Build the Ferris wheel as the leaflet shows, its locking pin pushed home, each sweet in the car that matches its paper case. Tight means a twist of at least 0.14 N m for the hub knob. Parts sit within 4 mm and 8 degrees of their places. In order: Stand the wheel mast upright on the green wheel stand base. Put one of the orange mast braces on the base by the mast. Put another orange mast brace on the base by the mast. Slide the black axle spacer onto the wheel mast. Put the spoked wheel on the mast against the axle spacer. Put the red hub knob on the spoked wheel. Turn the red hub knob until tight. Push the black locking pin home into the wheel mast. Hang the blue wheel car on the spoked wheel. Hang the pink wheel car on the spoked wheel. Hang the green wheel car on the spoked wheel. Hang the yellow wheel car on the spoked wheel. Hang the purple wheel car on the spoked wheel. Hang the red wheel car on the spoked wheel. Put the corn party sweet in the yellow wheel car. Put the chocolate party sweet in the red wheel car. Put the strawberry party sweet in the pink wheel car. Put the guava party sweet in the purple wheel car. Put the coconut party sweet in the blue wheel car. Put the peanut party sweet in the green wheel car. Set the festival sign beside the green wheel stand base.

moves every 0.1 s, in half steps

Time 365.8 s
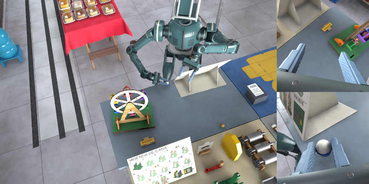C553 R526898573590540484483500402032e448870652 L549806504454568443422500563068e639796562

R445452463496520496500
R421464444494530492500
R403472432492536490500
R394474428490538492500
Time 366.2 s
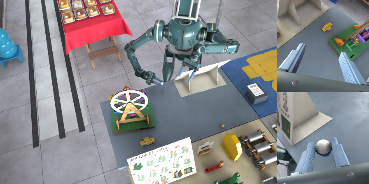C553 R512890563587535466465497407032e445866655 L549806504454568443422500563068e639796562

R390474426490540492500
R390476426492540490500
R392476428492540490500
R390474428490540492500
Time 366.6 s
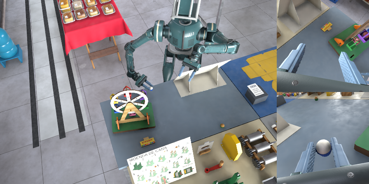C553 R489885548576527441439495421032e445866656 L549806504454568443422500563068e639796562

R388474428490540492500
R386474426490540492500
R388474428492540492500
R388474430492542492500
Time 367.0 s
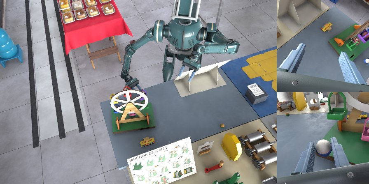C553 R465879533557518420419495441032e446868652 L549806504454568443422500563068e639796562

R384474430490542490500
R385474432490540490500
R385474432490540492500
R391474436492538494500
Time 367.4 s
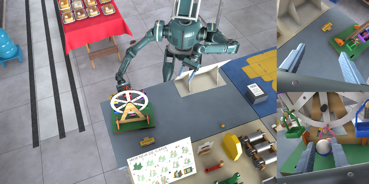C553 R442874519533509406406498466032e449869642 L549806504454568443422500563068e639796562

R403478444492534494500
R421482456494530494500
R445490469496522496500
R466492479498514498500
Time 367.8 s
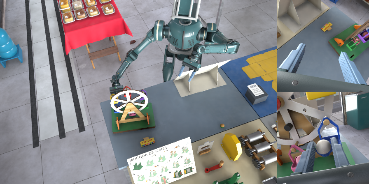C553 R425870509514504401401501486032e451867632 L549806504454568443422500563068e639796562

R484496488
hold
hold
R500500502
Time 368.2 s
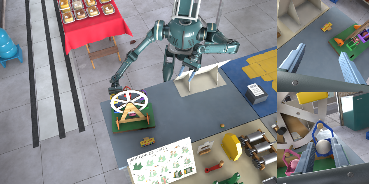C553 R423870508511504401401502489032e452867630 L549806504454568443422500563068e639796562

hold
hold
R502500490498500500500
R502500478496500500500
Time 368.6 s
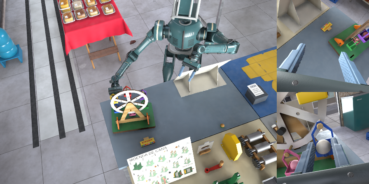C553 R423870507511503401401502489032e452867629 L549806504454568443422500563068e639796562

R503502468496500500500
R503502464496500500500
R505502464
R503504468
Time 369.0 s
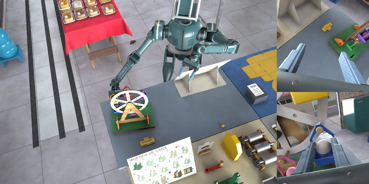C553 R424870499511501401401501489032e456865620 L549806504454568443422500563068e639796562

R502508478
R500514488
R500516494
R500516498
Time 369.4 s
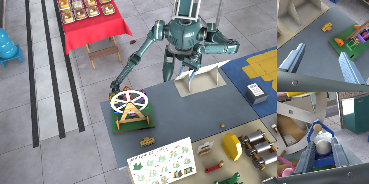C553 R424873497511501401401501489032e458864615 L549806504454568443422500563068e639796562

R500510500
hold
hold
R502502500
R502504500
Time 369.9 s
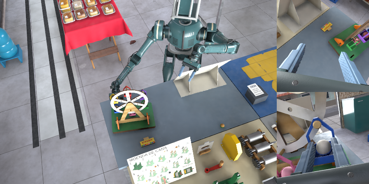C553 R424874497511501401401501489032e459864615 L549806504454568443422500563068e639796562

R502504500
R500504500
hold
R500502500500500500510
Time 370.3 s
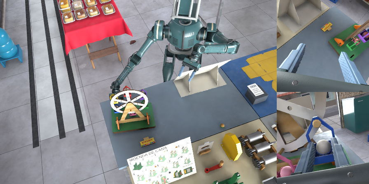C553 R425875497511501401401501489032e459864614 L549806504454568443422500563068e639796562

R500500500500500500508
hold
hold
R500498502
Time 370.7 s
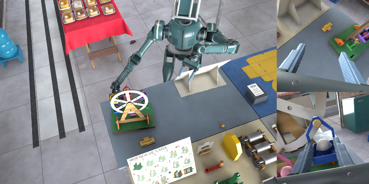C553 R425875497511501401401501489040e459864614 L549806504454568443422500563068e639796562

R500490504
R500478506502500500497
R498470506508500500500
R498468506512500500497
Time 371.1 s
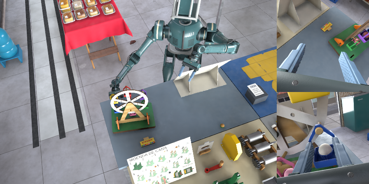C553 R424870498511504401401502489034e456864618 L549806504454568443422500563068e639796562

R500474502514500500500
R502484498514500502497
R500492494510500502500
R500498492506500500497
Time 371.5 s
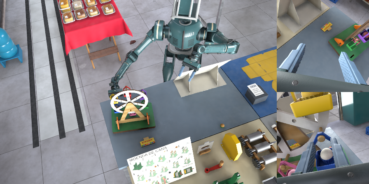C553 R424867497511513401401502489028e452859620 L549806504454568443422500563068e639796562

R500500490
R502502492500500500497
R502500494
hold
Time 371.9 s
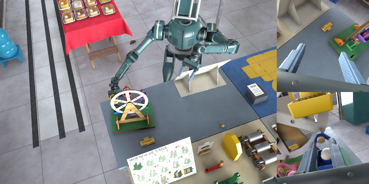C553 R425867496511513401401502489025e453859618 L549806504454568443422500563068e639796562

R500500500500500500497
R500502500
R500500502
R500498514
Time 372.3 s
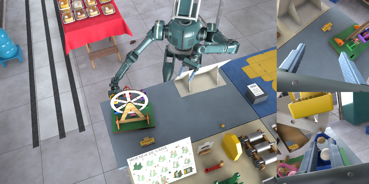C553 R425867496511513401401502489022e453859618 L549806504454568443422500563068e639796562

R499500528500500500528
R499496546
R509488554502500502500
R533470551506502502500
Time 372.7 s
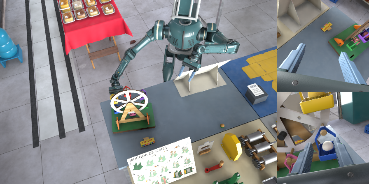C553 R425866506510514402401501490045e447860629 L549806504454568443422500563068e639796562

R559456543510504502500
R565454535510504500500
R557460529508502498500
R553464525506502498500e481458528
